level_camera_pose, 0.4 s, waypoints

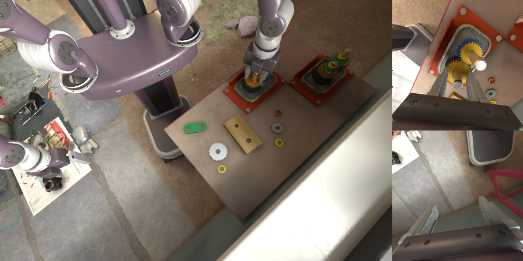R -485 591 89, 0 100 0, 91 0 42, 94. L 165 541 389, 0 100 0, 87 -1 -50, 42. Base. Camera 1453, -8 94 34, 100 8 0
R379648272500600500591500542094 L541635347500600500587499450042 B500500500

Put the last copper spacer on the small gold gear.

L541632347500600499587500450042
